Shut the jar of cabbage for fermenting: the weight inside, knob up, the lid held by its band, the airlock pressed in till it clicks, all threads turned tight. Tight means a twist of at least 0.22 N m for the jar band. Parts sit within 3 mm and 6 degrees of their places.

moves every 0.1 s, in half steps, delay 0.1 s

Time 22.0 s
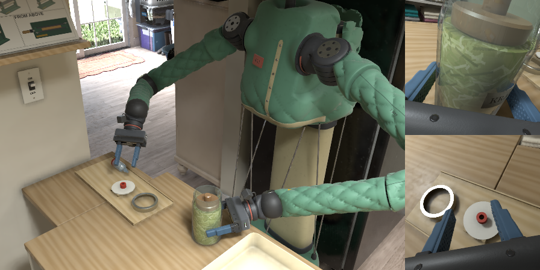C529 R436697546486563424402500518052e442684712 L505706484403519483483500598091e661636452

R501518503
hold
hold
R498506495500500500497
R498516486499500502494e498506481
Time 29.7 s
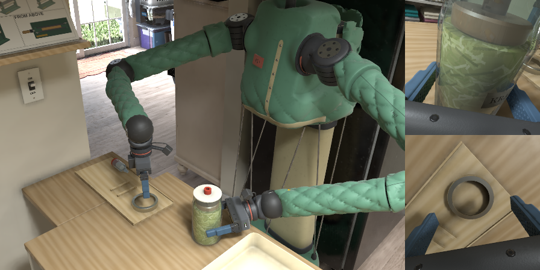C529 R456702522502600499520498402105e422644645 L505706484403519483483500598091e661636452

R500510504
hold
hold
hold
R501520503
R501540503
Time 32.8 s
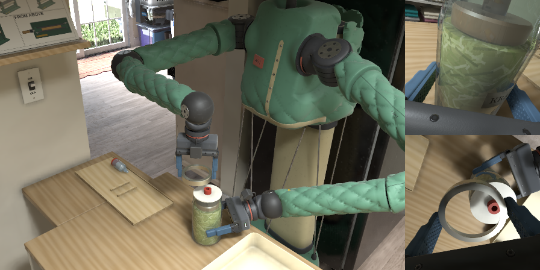C529 R502668489500600500600500493088e439621598 L505706484403519483483500598091e661636452

R515538492
R500524504
hold
R503498504
hold
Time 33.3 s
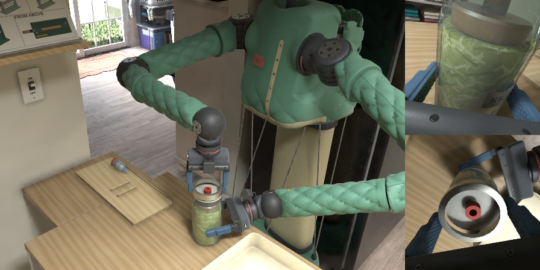C529 R507676485500600500600500502088e443625594 L505706484403519483483500598091e661636452

hold
hold
R498498504
R500502504
R501506503
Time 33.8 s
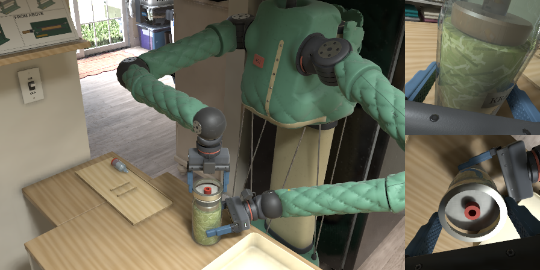C529 R508676485500600500600500502088e443625594 L505706484403519483483500598091e661636452

R503508504
R501508503
R501508503
R501508503
R501508503
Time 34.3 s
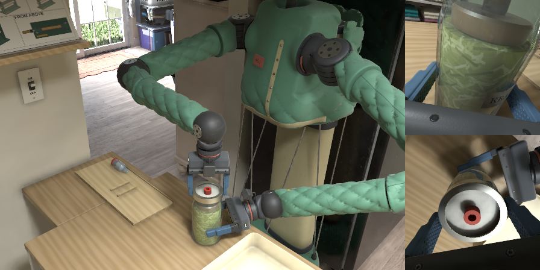C529 R508679485500600501600500502089e444626594 L505706484403519483483500598091e661636452

R501496503
hold
hold
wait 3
R502498501498546499500
R502498501498592499500
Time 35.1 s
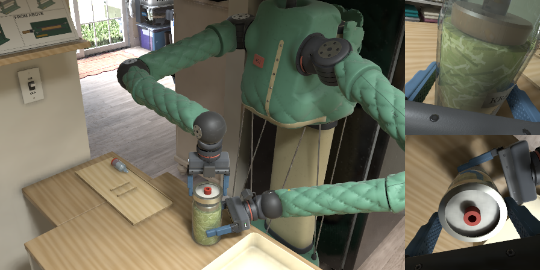C529 R508679485500600501600500500088e444626594 L505706484403519483483500598091e661636452

R502498501498616499500
R502498501497618501500e511532494
R502498501497616501500
R502498501497616501500
R502498501497620501500
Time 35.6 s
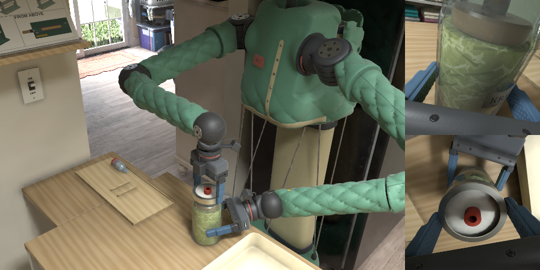C529 R508680485500600501554501416088e444631594 L505706484403519483483500598091e661636452

R502498501497618501500e514534493
R502498501497618501500
R502498501499618502500
R501498503499616502500
R501498503499618502500e519538493
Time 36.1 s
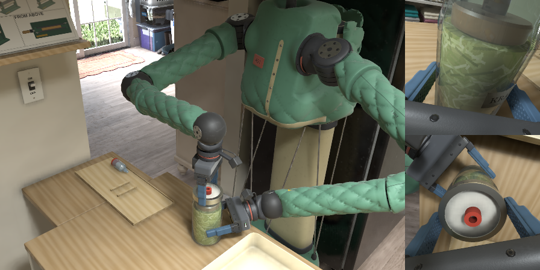C529 R508680484500600501455501411088e446638594 L505706484403518483483499598091e661636452

R499500502499620502500
R499498502499616502500
R501500503499618502500
R501500503500616500500e524542491
R501498503502616501500
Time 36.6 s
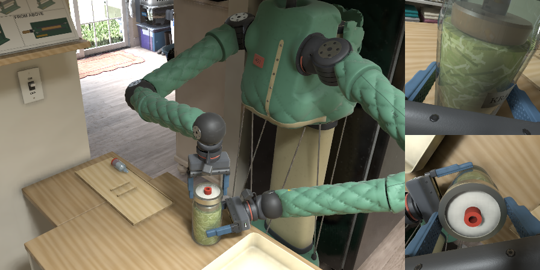C529 R508680484500600500400500494088e449647594 L505706484403518483483500598091e661636452

R501498503502618501500e528546491
R501500503502618501500
R500500504500618500500
R500500504500616500500e535548492
R501498503500616500500
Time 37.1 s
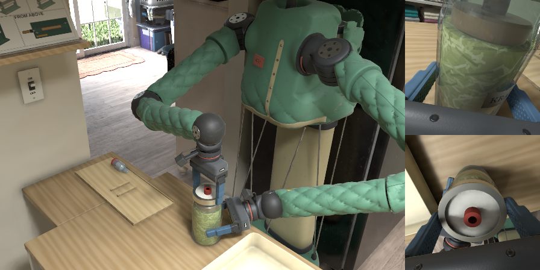C529 R508680484500600500445500583088e454658594 L505706484403519483483500598091e661636452

R501498503501618498500
R503498504501620498500
R503498504501618498500e547554489
R503498504501610498500
R503498504501572498500
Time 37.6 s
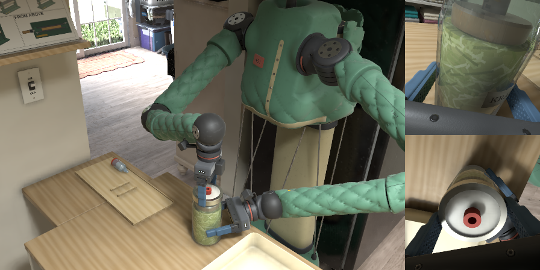C529 R508681485500600500544500590088e462670594 L505706484403518483483500599091e661636452

R503498504501528498500
hold
hold
R501498503501500498514
hold
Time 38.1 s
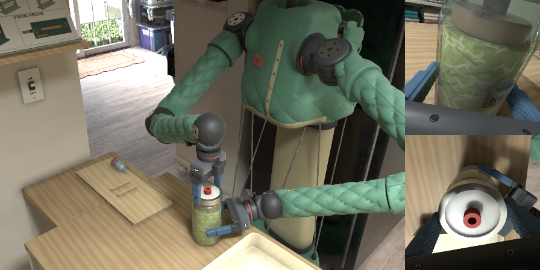C529 R508681485500600500562500579088e466675594 L505706484403518483483500599091e661636452

hold
R501496503500500500500
R501496503500492500500
R503496504500458500500
R501498503500420500500
